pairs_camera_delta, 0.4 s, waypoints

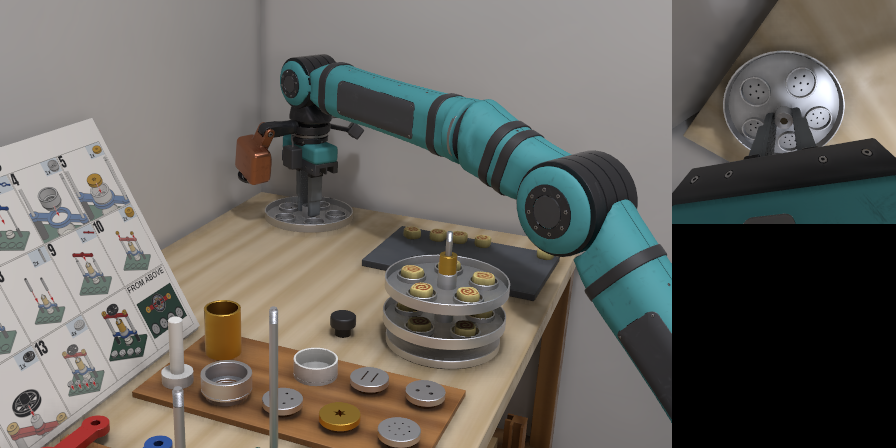R -48 -31 1565, -3 94 35, 55 30 -78, 23. Camera 536, 2 -94 -35

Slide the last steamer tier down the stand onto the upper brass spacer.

position x=+10 y=-26 z=-44 rotation rx=+0.0 ry=-1.2 rz=-0.5 grip=-23
